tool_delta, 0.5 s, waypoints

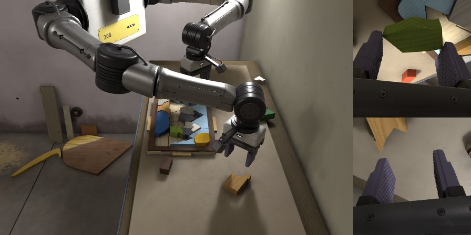R 169 578 587, 0 100 1, -80 -1 60, 51. L 64 549 909, 1 100 0, -79 1 -62, 70. Base. Camera 653, 0 61 79, 100 0 0

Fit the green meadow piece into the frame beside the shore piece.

R508479502501501503500 L508607508500500451493 B500500500
